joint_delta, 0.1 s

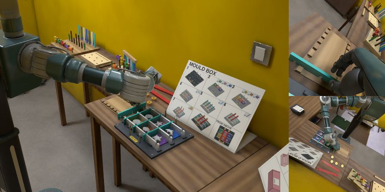R joints 68 69 -88 94 116 -53 -67, 483 -257 56, 0 0 -100, 23 97 0, 15, tips 15 32 124, 24 62 125, 6 62 125, -10 40 66, -21 39 59. Torso joints 704. Base. Camera -521 -1031 833, 71 50 -50, 59 -81 2

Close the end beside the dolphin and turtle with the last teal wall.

R484495499493499516487501t500500500i500500500m500500500l500500500 B500500500
